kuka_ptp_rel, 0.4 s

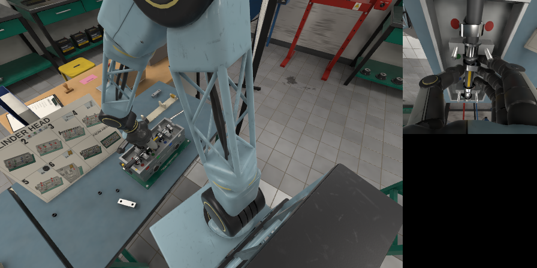R joints 0 12 20 136 -30 36 27, 493 79 125, 10 -21 -97, 95 31 3, 22, tips 0 -24 176, 30 25 178, 0 22 178, -30 21 177. Torso joints 477. Base. Camera -1 158 780, 48 -37 -79, -61 -79 0

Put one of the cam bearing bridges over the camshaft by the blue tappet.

GRIP(46.4)
SET_thumb({thumb_x 0.0, thumb_y -8.3, thumb_z 0.1})
SET_index({index_x 0.0, index_y 6.5, index_z 0.1})
SET_middle({middle_x 0.0, middle_y 8.5, middle_z 0.0})
SET_ring({ring_x 0.0, ring_y 8.7, ring_z 0.5})
